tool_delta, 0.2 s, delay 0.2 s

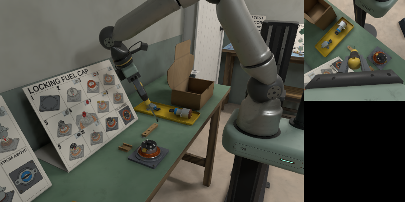R -41 328 845, 42 89 19, 30 6 -95, 31. Base. Camera 1327, 0 40 91, 100 -1 0

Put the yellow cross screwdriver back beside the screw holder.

R489462514528509446469 B500500500
